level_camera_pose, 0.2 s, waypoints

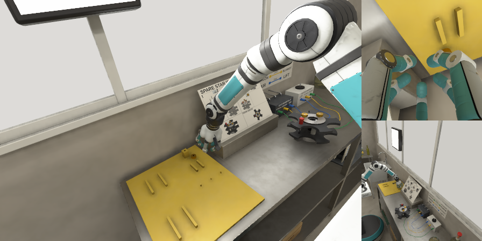R 47 561 721, -18 94 30, -64 -34 69, 38, tips 0 -26 147, 25 -8 146, 16 22 146, -16 22 146, -25 -8 146. Base. Camera 1489, -8 48 87, 99 16 0
R512640430482594530436466569038t500500500i500500500m500500500r500500500l500500500 B500500500

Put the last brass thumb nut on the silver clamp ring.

R500643433479593530422466552037t500500499m500499500l500500499
